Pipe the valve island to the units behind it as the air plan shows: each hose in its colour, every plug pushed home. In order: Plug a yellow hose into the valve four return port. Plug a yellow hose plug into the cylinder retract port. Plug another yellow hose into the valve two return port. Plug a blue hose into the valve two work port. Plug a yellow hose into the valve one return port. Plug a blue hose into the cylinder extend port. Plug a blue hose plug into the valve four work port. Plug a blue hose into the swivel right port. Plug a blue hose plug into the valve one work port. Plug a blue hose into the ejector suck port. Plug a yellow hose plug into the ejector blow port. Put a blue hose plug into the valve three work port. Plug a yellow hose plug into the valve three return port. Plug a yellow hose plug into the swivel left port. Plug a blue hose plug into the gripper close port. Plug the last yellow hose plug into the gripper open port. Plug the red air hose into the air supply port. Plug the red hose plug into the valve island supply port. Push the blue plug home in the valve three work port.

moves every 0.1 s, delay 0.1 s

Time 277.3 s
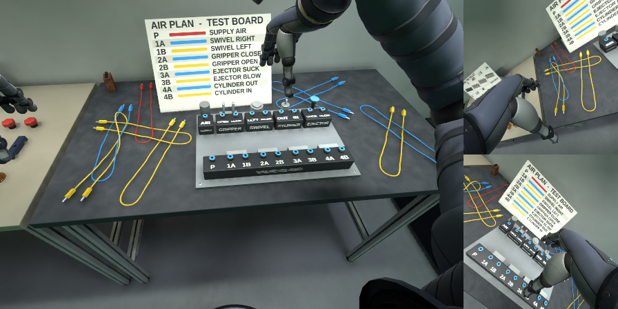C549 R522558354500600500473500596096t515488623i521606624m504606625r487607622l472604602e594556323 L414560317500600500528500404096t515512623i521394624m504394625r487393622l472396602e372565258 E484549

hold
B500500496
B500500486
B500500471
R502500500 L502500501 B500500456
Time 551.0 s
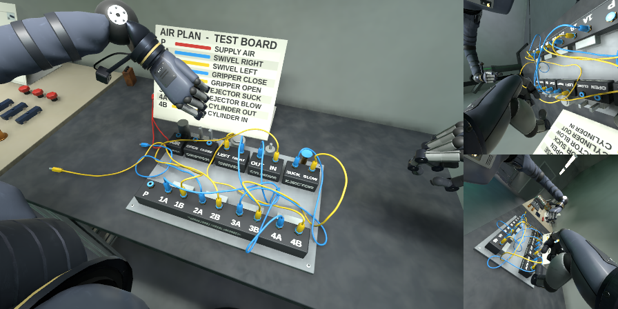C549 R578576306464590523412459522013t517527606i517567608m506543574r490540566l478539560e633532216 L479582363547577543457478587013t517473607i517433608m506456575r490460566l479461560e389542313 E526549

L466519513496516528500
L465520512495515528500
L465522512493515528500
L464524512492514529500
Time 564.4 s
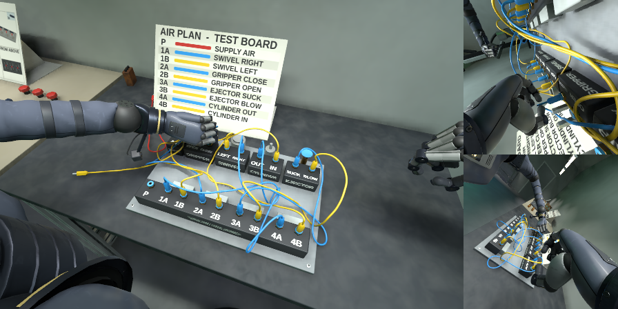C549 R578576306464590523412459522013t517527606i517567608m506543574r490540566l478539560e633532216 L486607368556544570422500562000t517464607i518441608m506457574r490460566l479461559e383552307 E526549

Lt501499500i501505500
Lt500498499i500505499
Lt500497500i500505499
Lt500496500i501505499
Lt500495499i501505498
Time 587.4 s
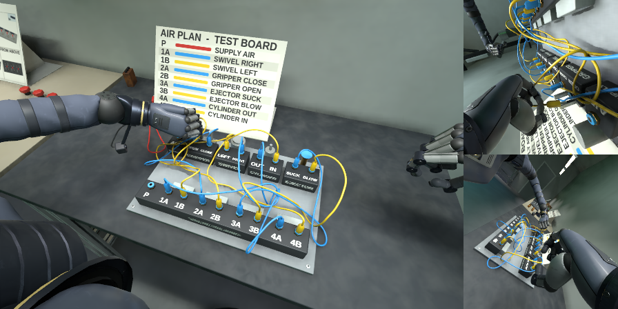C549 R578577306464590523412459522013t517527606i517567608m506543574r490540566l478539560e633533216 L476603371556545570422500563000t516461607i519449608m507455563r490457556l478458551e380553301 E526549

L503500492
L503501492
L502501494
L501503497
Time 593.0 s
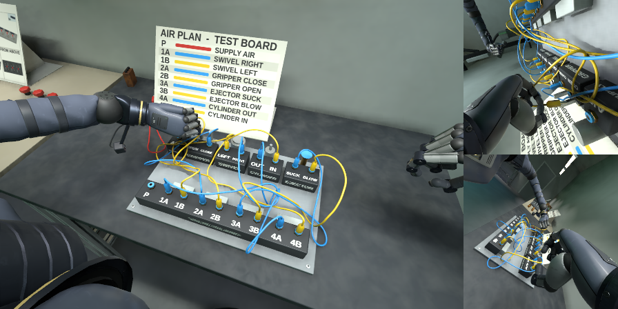C549 R578577306464590523412459522013t517527606i517567608m506543574r490540566l478539560e633533216 L475603371556545570422500563000t516462607i519450608m507455563r490457555l478458550e379553301 E526549

L500508500
L500507500
L501505498
L502502497
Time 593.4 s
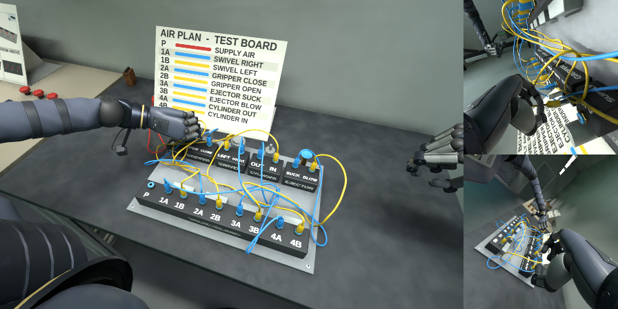C549 R578577306464590523412459522013t517527606i517567608m506543574r490540566l478539560e633533216 L475607372556545570422500563000t516462607i519450608m507455563r490457555l478458550e380553302 E526549

L502499497
L501497497
L501496498
L501495498
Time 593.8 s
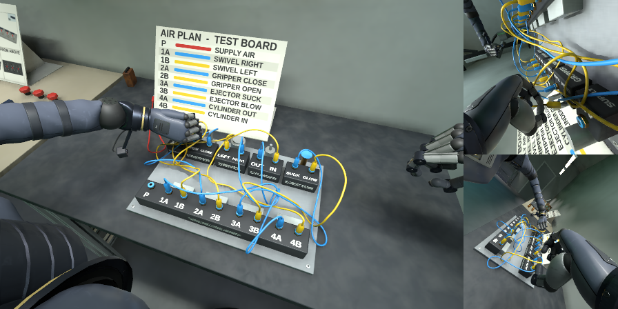C549 R578577306464590523412459522013t517527606i517567608m506543574r490540566l478539560e633533216 L476607371556545570422500563000t516462607i519450608m507455563r490457555l478458550e380553302 E526549

L501496498
L501498497
L502500496
L502500496
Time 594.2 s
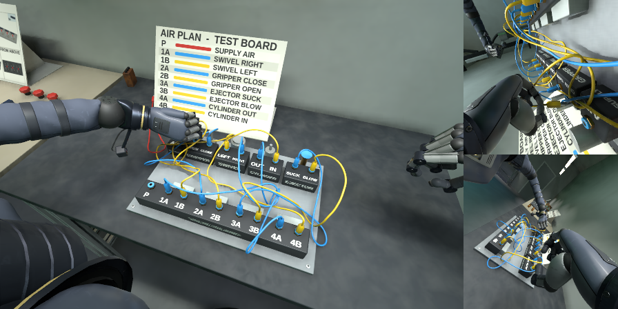C549 R578577306464590523412459522013t517527606i517567608m506543574r490540566l478539560e633533216 L476605370556545570422500563000t516462607i519450608m507455563r490457555l478458550e379553301 E526549

L502500496
L501500497
hold
hold
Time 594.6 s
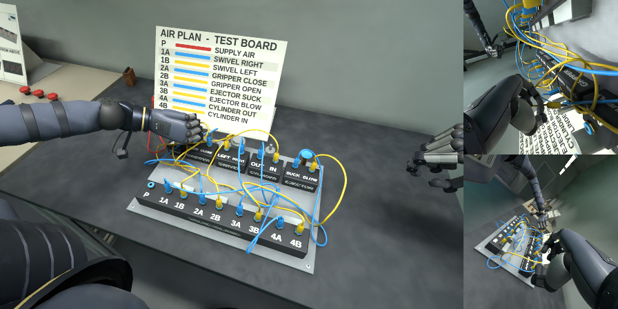C549 R578577306464590523412459522013t517527606i517567608m506543574r490540566l478539560e633533216 L477605368556545570422500563000t516462607i519450608m507455563r490457555l478458550e379553300 E526549

hold
hold
L498494503
L495487506
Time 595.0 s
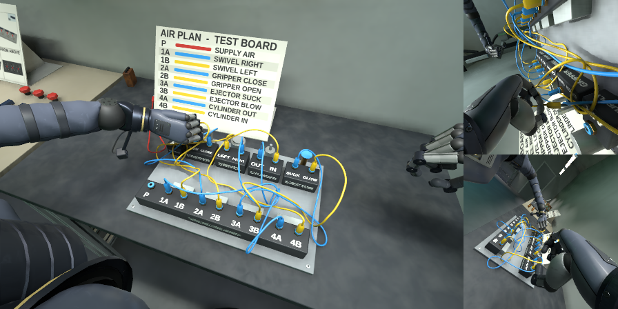C549 R578577306464590523412459522013t517527606i517567608m506543574r490540566l478539560e633533216 L477606368556545570422500563000t516462607i519450608m507455563r490457555l478458550e379553300 E526549

L490479505
L484473503
L471476504e490505481
L459485508
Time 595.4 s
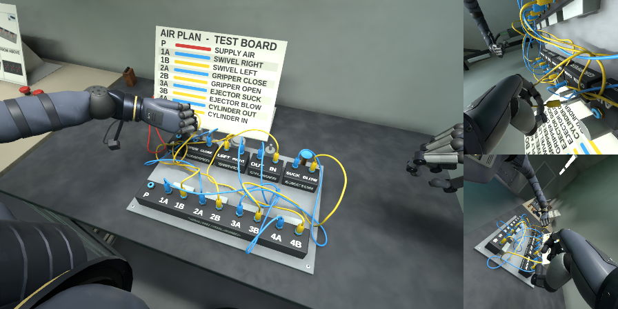C549 R578577306464590523412459522013t517527606i517567608m506543574r490540566l478539560e633533216 L473597370556545570422500563000t516462607i519450608m507455563r490457555l478458550e377555296 E526549

L454493510t502489493i502510493
L456497510t503487492i503511492
L462499509t503485491i503513491
L467500508t503483489i503514489
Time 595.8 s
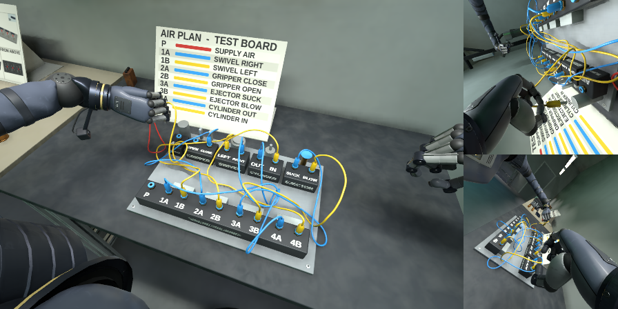C549 R578577306464590523412459522013t517527606i517567608m506543574r490540566l478539560e633533216 L454593374556545570422500563000t516462607i519450608m507455563r490457555l478458550e374557289 E526549

L473500506t503484490i503514490
L478500505t502489494i502510494m500500499
L484500504t502490494i502509494
L489500503
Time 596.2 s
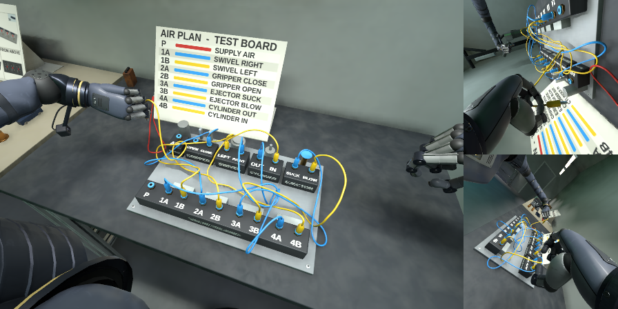C549 R578577306464590523412459522013t517527606i517567608m506543574r490540566l478539560e633533216 L442593377556545570422500563000t516462607i519450608m507455563r490457555l478458550e373557287 E526549

hold
L499500500m500500501
hold
L500500500
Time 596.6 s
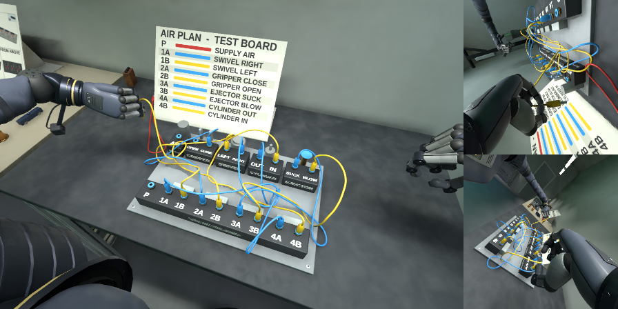C549 R578577306464590523412459522013t517527606i517567608m506543574r490540566l478539560e633533216 L439593377556545570422500563000t516462607i519450608m507455563r490457555l478458550e373557287 E526549

hold
L501500501 B500500501
R499500500 L502500501 B500500502
R499500501 L503500500 B500500504
R498500502500499500500 L503500500500501500500 B500500506
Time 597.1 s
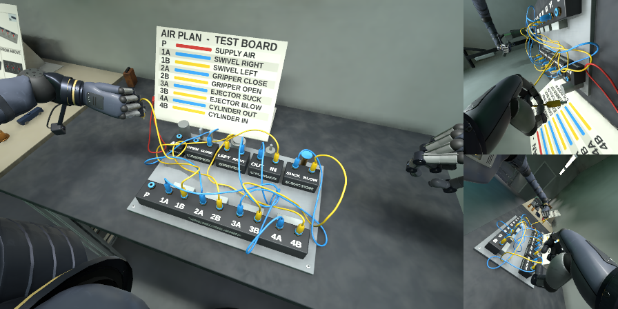C549 R578577306464590523412459522013t517527606i517567608m506543574r490540566l478539560e633533216 L440593378556545570422500563000t516462607i519450608m507455563r490457555l478458550e373557287 E526549

R497500503 L503500501 B500500509
R497500503500499500500 L505500502500501500500 B500500510
R498500502 L508500503500501500500 B500500511
R498500502500499500500 L510499504500502500500 B500500512
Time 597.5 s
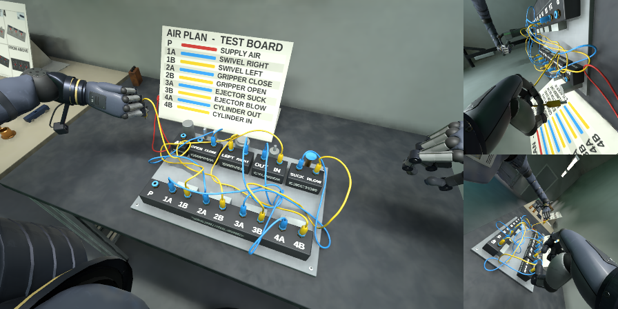C549 R577577307464590523411459521013t517527606i517567608m506543574r490540566l478539560e633532218 L441593378557545569423500564000t516462607i519450608m507455563r490457555l478458550e374557288 E526549

R498500502 L512499504500503500500 B500500514
R498500502 L513500504 B500500516
R498500502 L514500504500502500500 B500500517
R498499502500499500500 L516500505500503500500 B500500518
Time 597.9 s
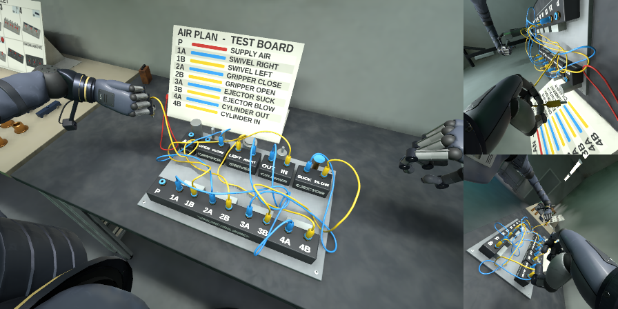C549 R576577308464590522411459521013t517527606i517567608m506543574r490540566l478539560e633532220 L446593380559545567425500566000t516462607i519450608m507455563r490457555l478458550e375555293 E526549

R498499501 L518500505500504500500 B500500519
R499500501 L519500506500504500500 B500500520
R499501501 L521500505500503500500 B500500521
R499500501500499500500 L522500505500504500500 B500500522
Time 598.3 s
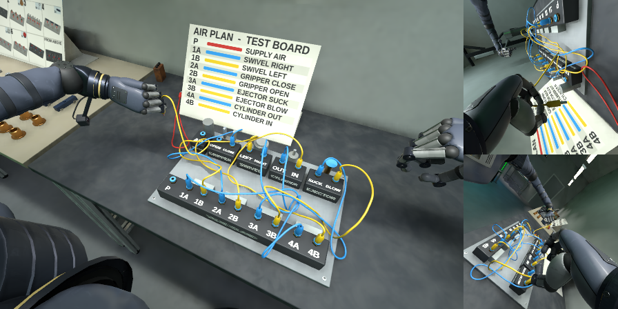C549 R575577308463590522411459520013t517527606i517567608m506543574r490540566l478539560e632532221 L454593382562545564428500570000t516462607i519450608m507455563r490457555l478458550e378553299 E526549

R498500501 L523499505500504500500 B500500523
R498500502 L523499505500504500500 B500500523
L525500505500504500500 B500500524
L526500505500505500500 B500500524
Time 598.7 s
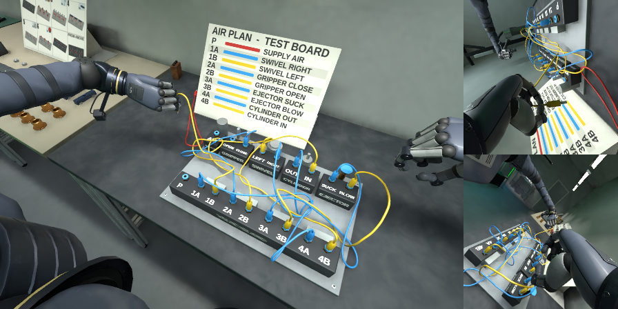C549 R575577309463590522411459519013t517527606i517567608m506543574r490540566l478539560e632532222 L464593384566545560433500574000t516462607i519450608m507455563r490457555l478458550e383551307 E526549

R499500500 L526500504500505500500 B500500525
L526500503500504500500e516493518 B500500525
L527500503500504500500 B500500525
L528499503501505500500 B500500524
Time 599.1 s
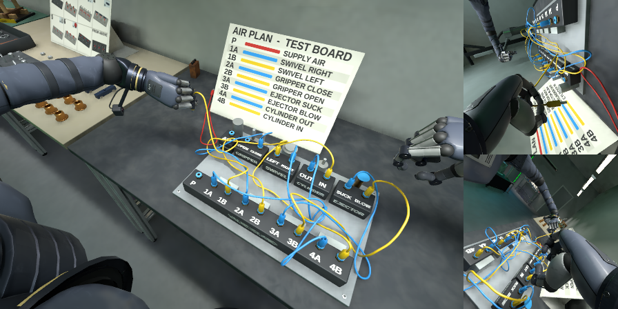C549 R574577309463590522411459519013t517527606i517567608m506543574r490540566l478539560e632532222 L476593386570545555438501578000t516462607i519450608m507455563r490457555l478458550e389548315 E526549

L528500502500505500500 B500500524
L528500502500505500500 B500500524
L527499502500505499500 B500500523
R501500499 L526500501500505500500 B500500523
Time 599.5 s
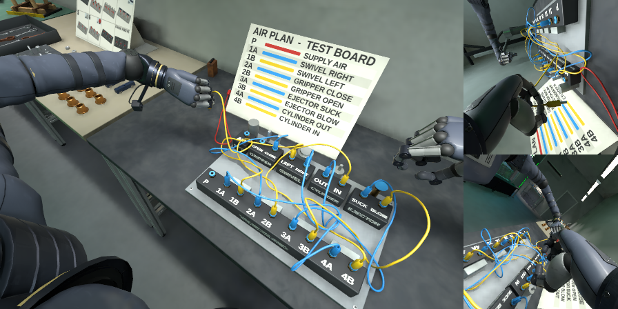C549 R574577309463590522411459519013t517527606i517567608m506543574r490540566l478539560e632532222 L488593387574545550444500583000t516462607i519450608m507455563r490457555l478458550e397547323 E526549

L526500500500504500500 B500500522
R501500499 L526499499500504500500 B500500521
R501500499 L525500499500504500500e519495512 B500500520
R502500499 L524500499500504500500e519497512 B500500520
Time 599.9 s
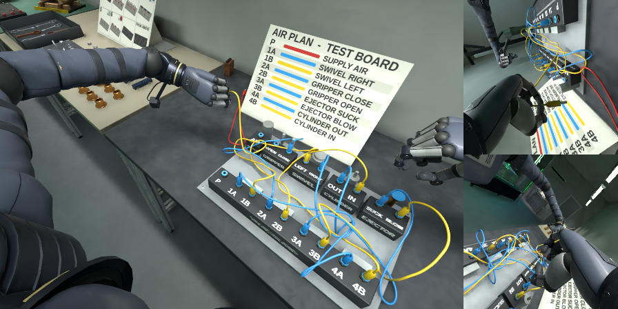C549 R575577309463590522411459519013t517527606i517567608m506543574r490540566l478539560e632532222 L499593387577545545450501586000t516462607i519450608m507455563r490457555l478458550e405546329 E526549

R502499499 L523499499501504500500e518499511 B500500518
R501500498500501500500 L521500498500504500500 B500500517
R501500498 L521500498500504500500 B500500515
R502500498 L519500498500503500500 B500500514
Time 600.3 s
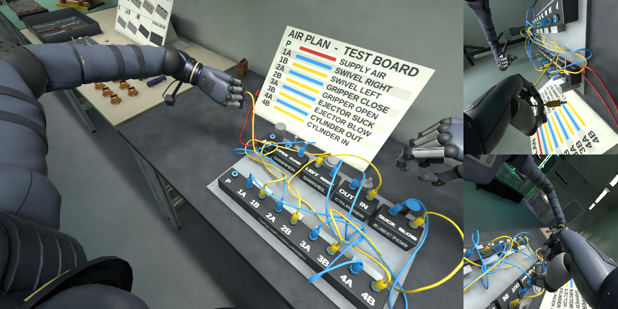C549 R575577308463590522411459520013t517527606i517567608m506543574r490540566l478539560e632532221 L509593386580545540455500589000t516462607i519450608m507455563r490457555l478458550e413545333 E526549

R502500498500501500500 L518500498500503500500 B500500513
R502500498 L516499498500502500500 B500500511
R502499498 L514499498500502500500 B500500509
R502499497500501500500 L513499498500502500500 B500500508
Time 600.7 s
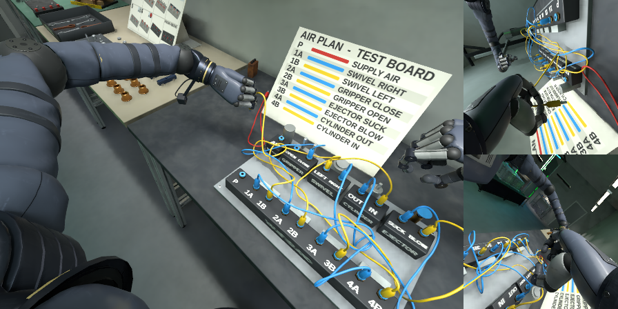C549 R576577308464590522411459521013t517527606i517567608m506543574r490540566l478539560e633532220 L517593385581545536459500591000t516462607i519450608m507455563r490457555l478458550e419546336 E526549

R502500497 L511500498500502500500 B500500507
R502500498 L509500498500502499500 B500500504
R502500498500501500500 L507500499 B500500502
R503500497 L506500499500501500500
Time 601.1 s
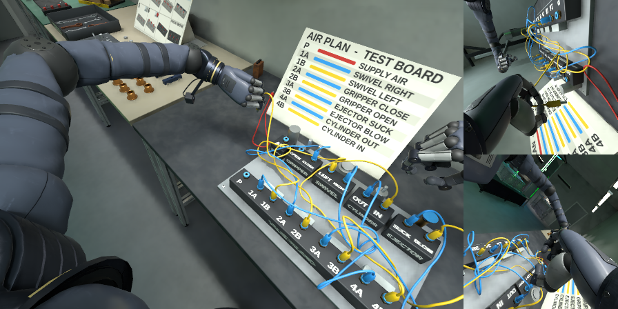C549 R577577307464590523411459521013t517527606i517567608m506543574r490540566l478539560e633532218 L522593384583545534462501592000t516462607i519450608m507455563r490457555l478458550e423546338 E526549

R503500497 L505500499
R502500498
R501500499 L502500500
L501499500500501500500
